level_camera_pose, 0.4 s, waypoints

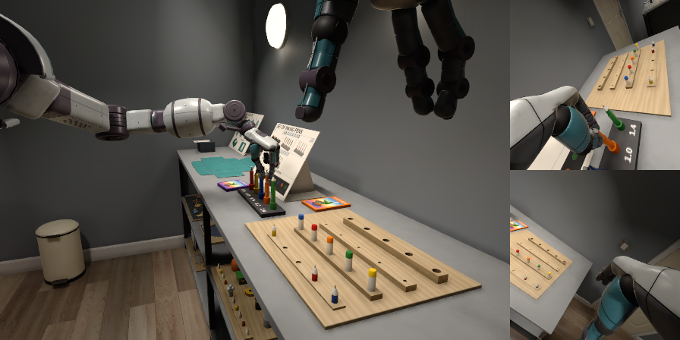R 115 10 314, 0 100 0, 93 0 37, 119, tips 21 -14 152, 30 130 154, 6 130 155. L 41 286 1127, 9 100 -2, -89 9 46, 0, tips 22 -43 153, 25 -69 155, 9 -56 79. Base. Camera 415, 0 23 97, 100 2 0
R529502328500600500593500537119t500500500i500500500m500500500 L510571532509600498411509546000t500500500i500500500m500500500 B500500500

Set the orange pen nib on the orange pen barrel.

L510572532t503489497i502511496
